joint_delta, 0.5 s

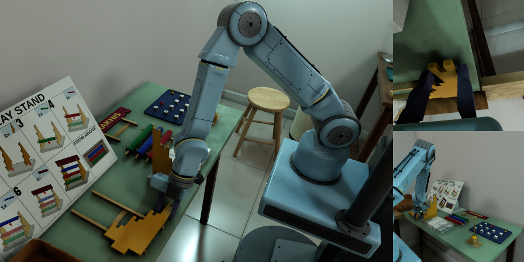R joints -19 47 27 121 -5 0 -47, 395 357 21, 2 42 -91, -100 5 0, 35. Torso joints 495. Base. Camera 174 840 711, 27 -75 -61, -91 -41 9

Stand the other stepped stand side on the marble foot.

R501500500501500500500465 B500500500
